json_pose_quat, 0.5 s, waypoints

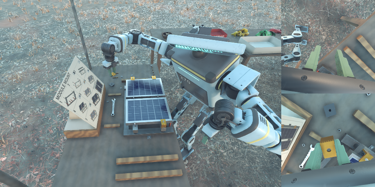R 489 -439 972, -1 0 -100, -96 -28 1, 29. L 365 331 989, 1 0 -100, 100 1 1, 34. Base. Camera 840 460 1643, -41 -60 -69, -82 57 0
{"right": {"position": [0.489, -0.439, 0.972], "rotation": [0.003, 0.801, -0.599, -0.002], "gripper": 0.029}, "left": {"position": [0.365, 0.331, 0.989], "rotation": [0.005, 0.705, 0.709, 0.003], "gripper": 0.034}, "base": [0.000, 0.000, 0.000]}

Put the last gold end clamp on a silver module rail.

{"right": {"position": [0.513, -0.324, 0.971], "rotation": [0.003, 0.939, -0.345, -0.001], "gripper": 0.000}, "left": {"rotation": [0.005, 0.704, 0.710, 0.003]}}
